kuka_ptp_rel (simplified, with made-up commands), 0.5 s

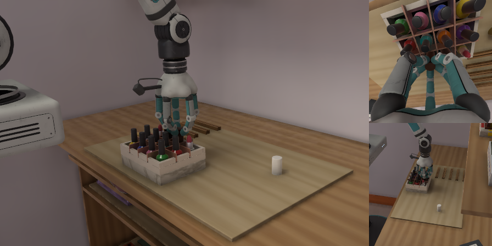R joints -2 24 123 0 33 -22, 495 19 967, 0 0 -100, 91 41 0, 17, tips 0 -16 145, 15 -5 145, 10 13 146, -11 14 146, -17 -5 146. Torso joints 766. Base. Camera -30 -738 1270, 56 78 -30, 80 -59 -5

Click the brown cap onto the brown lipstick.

PTP_REL {A1 0.03, A2 0.28, A3 0.10, A4 0.00, A5 -0.37, A6 -0.03}
GRIP(20.3)
SET_thumb({thumb_x 0.0, thumb_y -15.2, thumb_z 7.7})
SET_index({index_x 19.8, index_y -7.0, index_z 11.9})
SET_middle({middle_x 13.4, middle_y 18.0, middle_z 12.7})
SET_ring({ring_x -13.6, ring_y 17.4, ring_z 12.7})
SET_little({little_x -21.8, little_y -6.7, little_z 12.7})
